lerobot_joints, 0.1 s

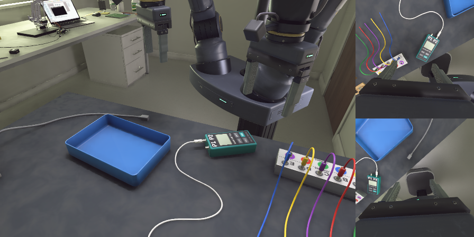R joints -40 39 -2 74 -13 82 44, 446 43 194, -3 0 -100, -4 -100 0, 80. L joints 13 -1 -1 105 -20 71 -10, 356 355 169, 2 -1 -100, -4 -100 0, 93. Torso joints 421. Camera 733 599 399, -45 -69 -57, -84 54 0
{"right_j1.pos": -40.0, "right_j2.pos": 38.6, "right_j3.pos": -2.2, "right_j4.pos": 73.6, "right_j5.pos": -13.4, "right_j6.pos": 81.8, "right_j7.pos": 44.3, "right_grip.pos": 73, "left_j1.pos": 12.7, "left_j2.pos": -0.7, "left_j3.pos": -0.8, "left_j4.pos": 105.1, "left_j5.pos": -20.1, "left_j6.pos": 70.6, "left_j7.pos": -10.1, "left_grip.pos": 85, "t1.pos": 421.2}

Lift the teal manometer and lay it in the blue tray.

{"right_j1.pos": -41.7, "right_j2.pos": 45.7, "right_j3.pos": -2.0, "right_j4.pos": 67.3, "right_j5.pos": -10.1, "right_j6.pos": 82.5, "right_j7.pos": 50.9, "right_grip.pos": 37, "left_j1.pos": 13.0, "left_j2.pos": -2.8, "left_j3.pos": -1.4, "left_j4.pos": 110.5, "left_j5.pos": -19.1, "left_j6.pos": 64.4, "left_j7.pos": -14.9, "left_grip.pos": 76, "t1.pos": 421.2}
